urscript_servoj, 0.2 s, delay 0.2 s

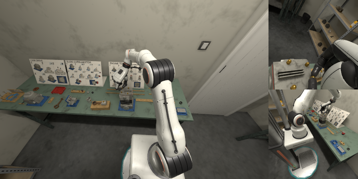R joints -20 38 76 -1 109 -162, 536 299 1034, -5 4 -100, -76 65 6, 0, tips 25 52 154, 26 79 157, 9 63 91, -14 60 81, -31 59 74. Torso joints 571. Base. Head 3 49. Camera 20 162 1634, 65 3 -76, 5 -100 0
servoj([-0.3474, 0.6629, 1.3214, -0.0096, 1.8962, -2.8278])
rq_move(255)
set_thumb([0.025, 0.052, 0.154])
set_index([0.026, 0.079, 0.157])
set_middle([0.009, 0.063, 0.091])
set_ring([-0.014, 0.060, 0.081])
set_little([-0.031, 0.059, 0.074])
set_torso([0.571])
set_base([0.000, 0.000, 0.0000])
set_head([0.0530, 0.8625])

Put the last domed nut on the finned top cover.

servoj([-0.3645, 0.5625, 1.4439, 0.0692, 1.6646, -2.5687])
set_thumb([0.025, 0.058, 0.152])
set_index([0.027, 0.073, 0.154])
set_middle([0.009, 0.063, 0.092])
set_ring([-0.014, 0.061, 0.081])
set_little([-0.030, 0.059, 0.074])
